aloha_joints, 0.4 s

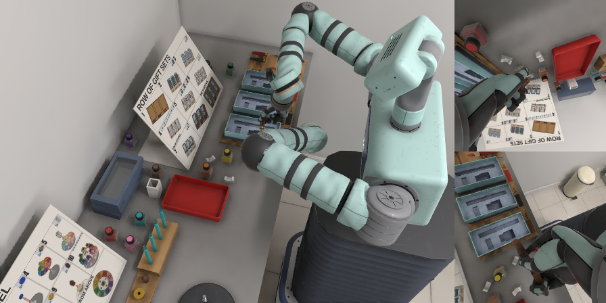R joints 91 57 -73 132 -132 116 34, 392 -139 180, 66 11 -75, -66 -38 -64, 3, tips 13 29 104, 13 50 105, 6 38 52. L joints 104 6 -105 110 87 -138 39, 426 -39 150, 92 36 17, -30 35 89, 0, tips 45 -84 65, 20 -39 47, 4 -38 45. Torso joints 238. Base. Camera 277 723 1142, 16 -59 -79, -97 -26 0
[1.822, 0.102, -1.830, 1.915, 1.521, -2.414, 0.675, 0.00, 0.045, -0.084, 0.065, 0.020, -0.039, 0.047, 0.004, -0.038, 0.045, 1.589, 0.995, -1.282, 2.310, -2.296, 2.021, 0.601, 0.04, 0.013, 0.029, 0.104, 0.013, 0.050, 0.105, 0.006, 0.038, 0.052, 0.238, 0.000, 0.000, 0.000]

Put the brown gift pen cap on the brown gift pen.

[1.822, 0.102, -1.829, 1.914, 1.521, -2.414, 0.674, 0.00, 0.045, -0.084, 0.066, 0.020, -0.041, 0.046, 0.004, -0.040, 0.043, 1.582, 0.951, -1.285, 2.290, -2.300, 2.018, 0.622, 0.00, 0.015, 0.040, 0.100, 0.015, 0.038, 0.101, 0.006, 0.038, 0.053, 0.238, 0.000, 0.000, 0.000]
